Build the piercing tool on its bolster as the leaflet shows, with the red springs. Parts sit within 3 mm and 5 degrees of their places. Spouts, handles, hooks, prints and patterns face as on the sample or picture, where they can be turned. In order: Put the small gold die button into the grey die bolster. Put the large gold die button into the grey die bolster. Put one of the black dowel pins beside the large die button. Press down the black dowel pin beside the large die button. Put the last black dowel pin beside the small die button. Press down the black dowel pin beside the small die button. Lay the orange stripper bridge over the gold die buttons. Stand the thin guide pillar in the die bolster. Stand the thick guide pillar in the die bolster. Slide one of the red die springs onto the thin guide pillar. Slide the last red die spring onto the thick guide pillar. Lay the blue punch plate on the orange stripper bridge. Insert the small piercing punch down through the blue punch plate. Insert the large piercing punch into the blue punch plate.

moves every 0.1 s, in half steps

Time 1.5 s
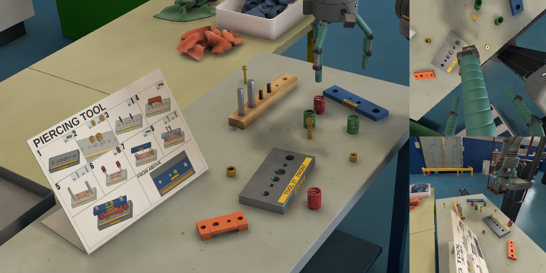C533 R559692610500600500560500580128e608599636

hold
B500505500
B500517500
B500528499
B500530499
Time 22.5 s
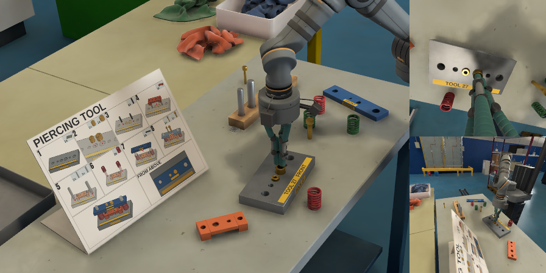C533 R526754608500600500452500587002e572647625

R500510500
R500518500
R500524500
R500526500
R500528500
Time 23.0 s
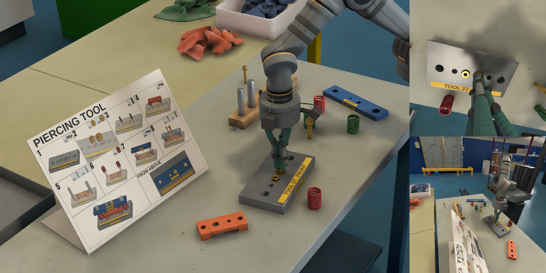C533 R526757608499600500452500588002e571648624

R500534500
R500540500
R500542500
R500538500
R494504499500500500500
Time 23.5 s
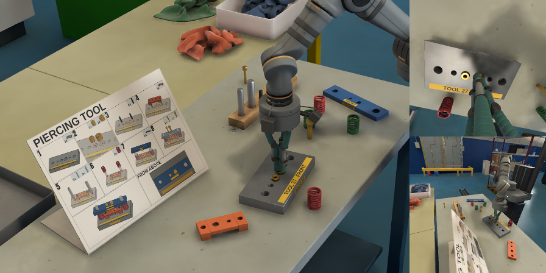C533 R526759608500600500452500588002e570649624

hold
hold
hold
hold
R500502500
R501490502
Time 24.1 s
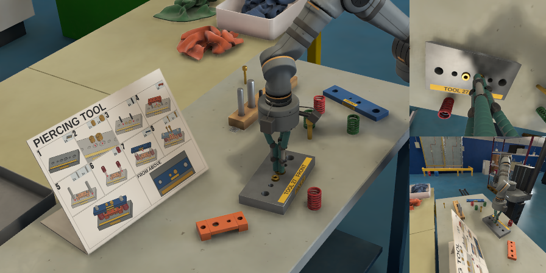C533 R526759607500600500452500588002e570649624

R502476503500500500526
R504474515
R508480532
R513488558
R518488580
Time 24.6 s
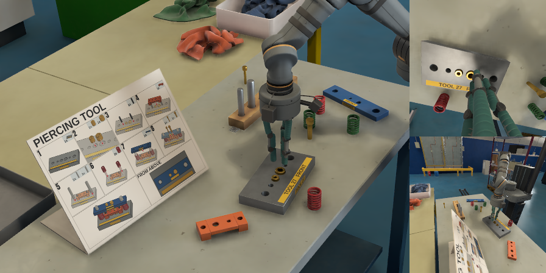C533 R527754614499600500452500588025e574646629

R523490597
R524490601
R523492602
R520492602
R515492603
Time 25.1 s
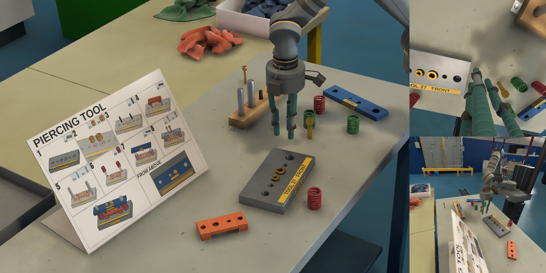C533 R533751641499600499452500588032e581642645

R512492605
R507492605502500499500
R501492604
R494492605
R490492603
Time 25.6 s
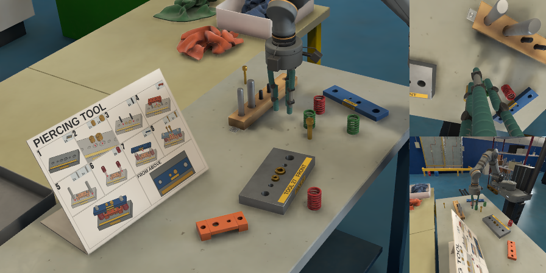C533 R535749669500600499452500588032e584643659

R485492604502500499500
R480492603
R476494601
R475496600
R475498597
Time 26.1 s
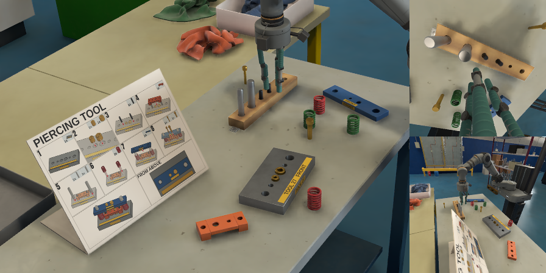C533 R530747696501600499452501587032e578651673

R477502587
R484510564
R490514539
R495508517
hold
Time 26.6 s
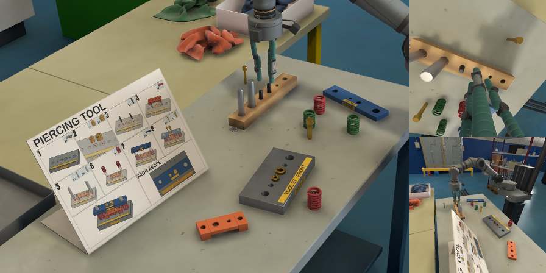C533 R526749711501600499452501588032e574660681

hold
hold
R504510499
R508520497500502500500
R506526498
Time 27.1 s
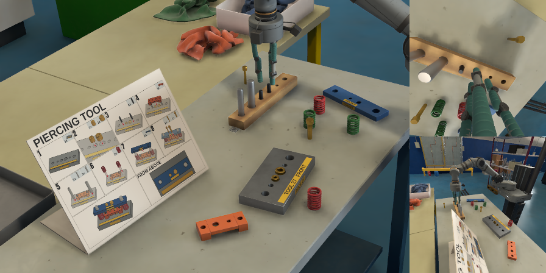C533 R527751711500600500452500588032e574660681

R504528499
R502528499
R502522499500500500468
R500512500
R500506500
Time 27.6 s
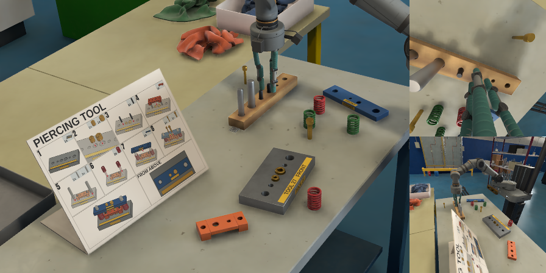C533 R528757711501600500452500588026e574662681

hold
hold
hold
hold
hold
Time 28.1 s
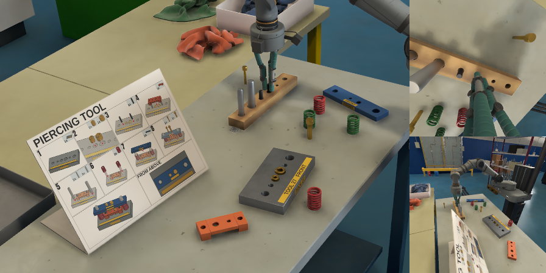C533 R528757711500600500452500588010e574662681

R500484500
R500466500
R500450500
R499442496
R500440474
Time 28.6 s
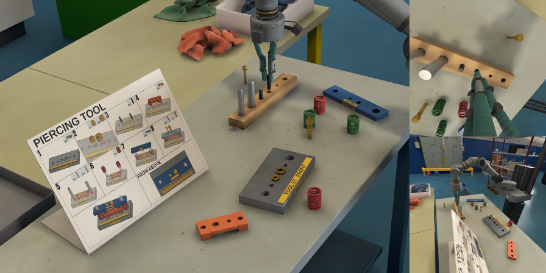C533 R528748710500600500452500588010e575658680

R503446449
R505460422
R502476403
R502490396
R502498393e514474450
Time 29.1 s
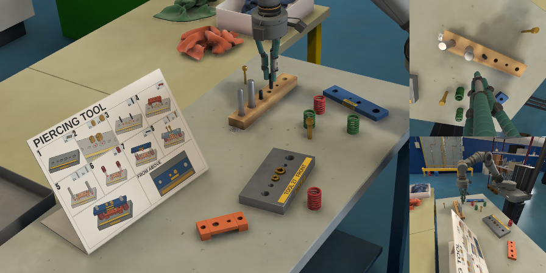C533 R528738690500600501452499588010e580647667

R505502394
R506502395
R503504395
R502504393
R502504396
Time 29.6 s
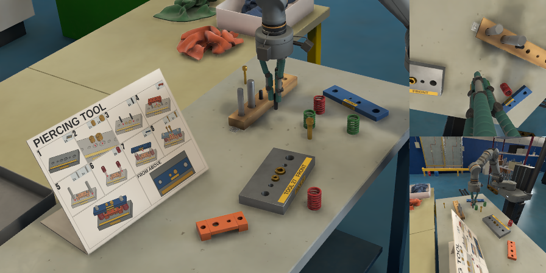C533 R529739661500600501452500588010e582642654

R503504395
R503506395499498498500
R503506395
R503510395
R505514397
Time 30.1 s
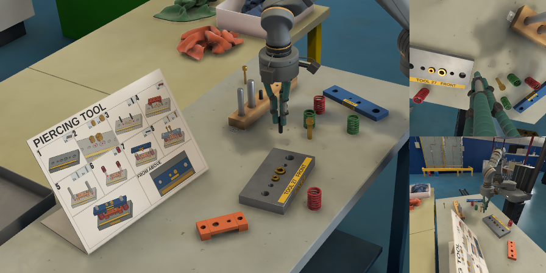C533 R530741633501600501452500588010e581640640

R502522403
R502528416
R502530445
R502528473
R501516492
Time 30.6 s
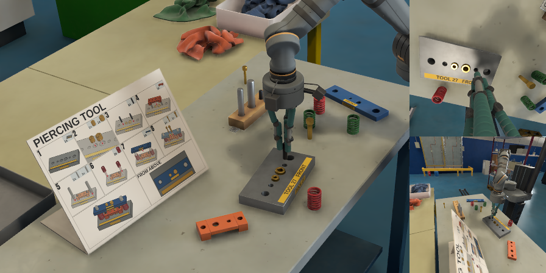C533 R530748615501600501452500588010e576642629

R499504498
R500500500
hold
hold
R500508500
R500516500
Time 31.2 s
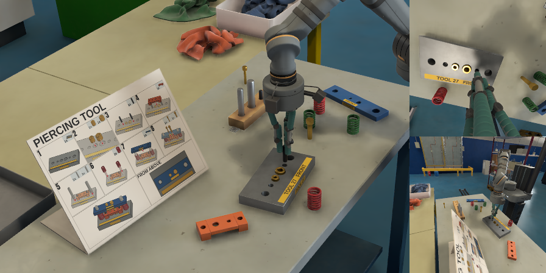C533 R530749614501600500452500588010e576643629

R500520500
R500518500497500500500
R500518500
R501518502
R502514499
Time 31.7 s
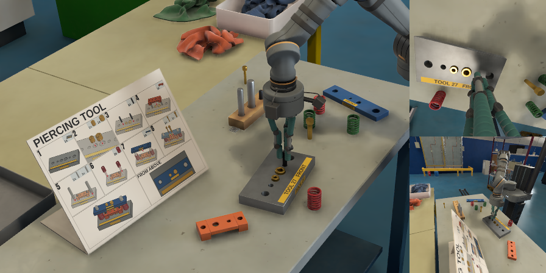C533 R530754615501600499452501588010e574645629

hold
hold
hold
R502506499502500499516
hold
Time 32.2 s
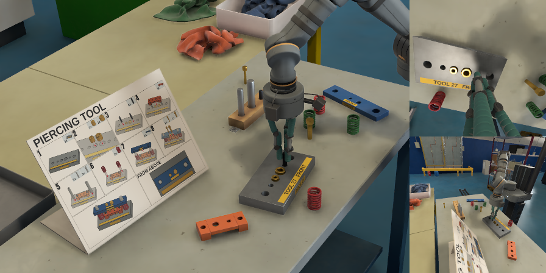C533 R530755614501600500452501588013e574645629

hold
hold
hold
hold
R498492501
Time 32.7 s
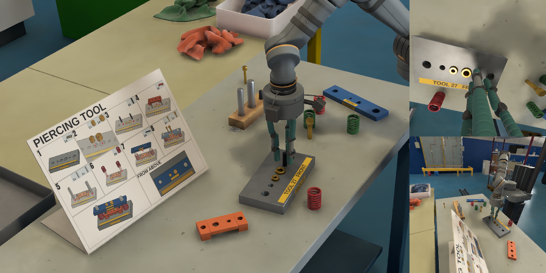C533 R530755614501600500452501588026e574645629

R500480500
R500470500
R500464500
R506468501
R514480502
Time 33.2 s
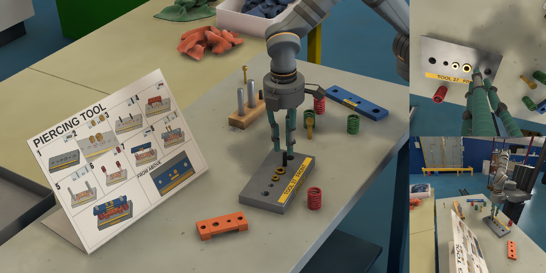C533 R531747615501600500452501588026e577642630

R516492500
R508498501
hold
hold
R500500500500500500474
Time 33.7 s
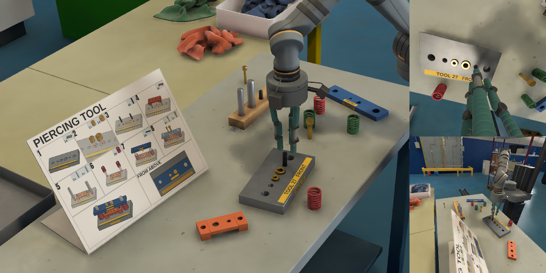C533 R532747615501600500452501588026e579641630

hold
hold
hold
hold
hold
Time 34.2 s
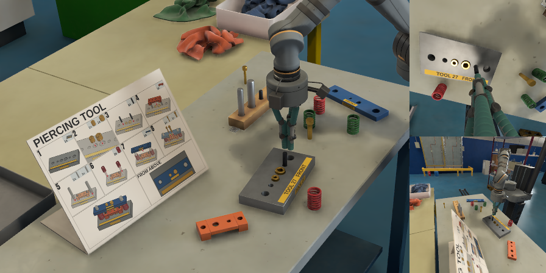C533 R532747615501600500452501588002e579641630

R500506500
R500516500
R500522500
R500526500
R500526500
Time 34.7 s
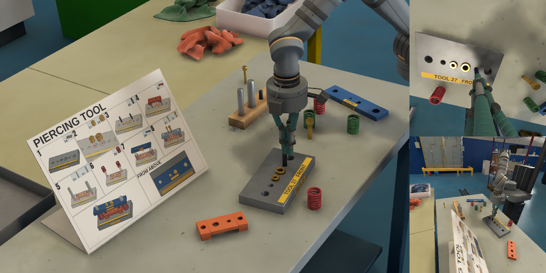C533 R532751615501600500452501588002e577642629

R502524499
R500526500
R503528500
R503532500
hold
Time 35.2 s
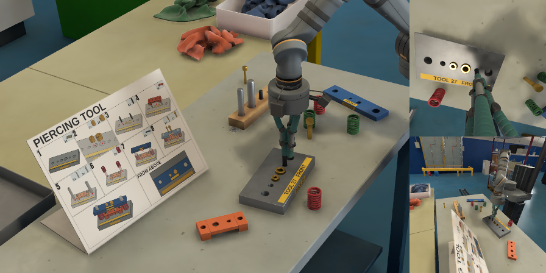C533 R532752615498600500452500588002e577643629

hold
R503514500
R502496503
R499470518
R494446538499500498530
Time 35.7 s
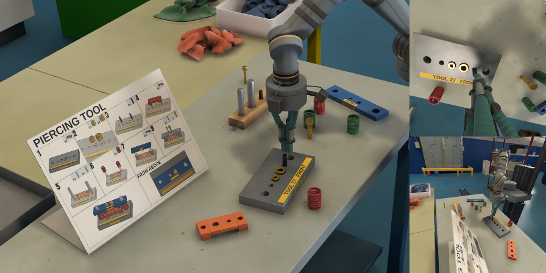C533 R532748617501600500451501587002e578642630

R491440563
R489448586
R486458595
R486464598
R488466597503500500500
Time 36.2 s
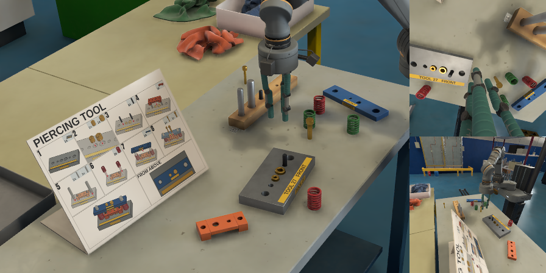C533 R529736640501600499452502588032e582639642

R486468598
R486470598
R487470600
R486470601
R484470599
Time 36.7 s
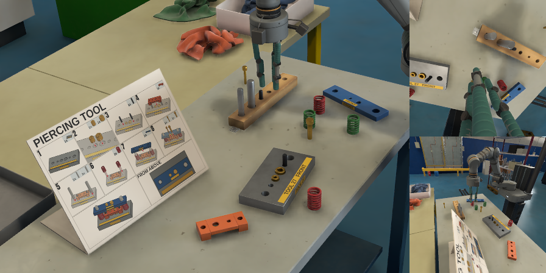C533 R526727667501600499452501588032e581640654

R486476598
R486484601
R486500601
R486520598
R486550582
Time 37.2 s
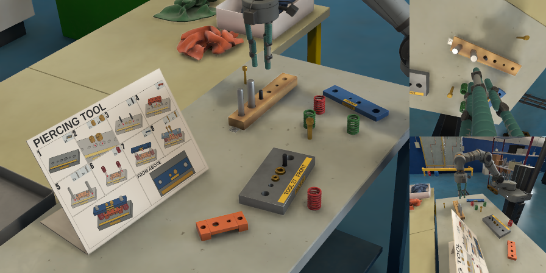C533 R522727693501600499452501588032e575649667

R490574564
R493586539
R495584522e495534522
R497566510
R500544503
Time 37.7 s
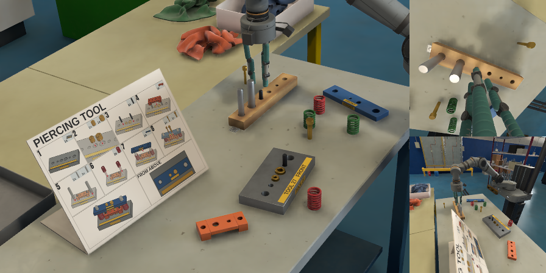C533 R521747702501600499452501587032e571659675

R499520498
hold
R499500498
hold
R500502500
R500510500
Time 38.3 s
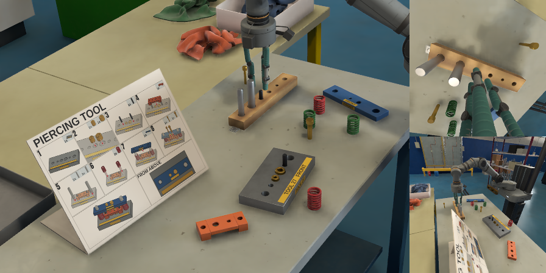C533 R521749701501600500452500588032e571660675

R500520500501502502500
R500528500
R500530500
R500526500
R500522500500500500468
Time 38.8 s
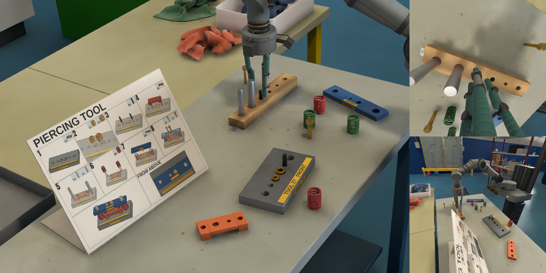C533 R521755701500600500452500588032e570662676

R500512500
R500506500
hold
hold
hold
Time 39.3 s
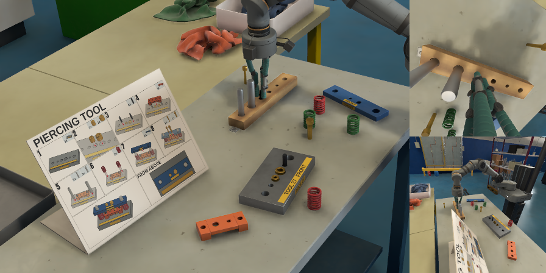C533 R521757701500600500452500588011e570662676

hold
hold
R500482500
R500464500
R500448500
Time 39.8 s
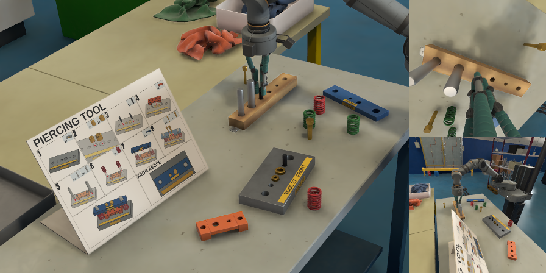C533 R521753701500600500453500588010e571661676

R500438497
R499422493
R499412483
R500410462
R501418443
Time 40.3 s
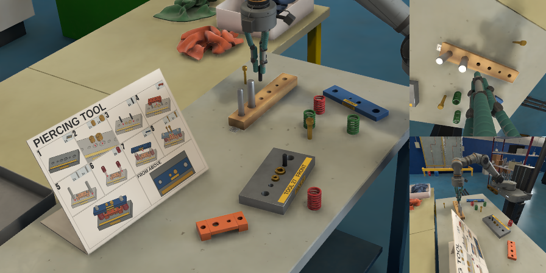C533 R521732697499600500453499588010e574652671

R499442422
R499466406
R499492399
R499508396
R500520398
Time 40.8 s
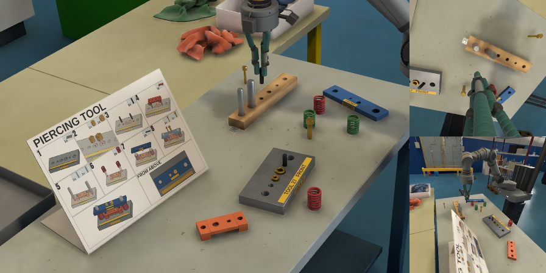C533 R520725673500600501453499588010e577644657

R500524398
R500524398
R499526399e498500458
R499526399
R499526399497498500500
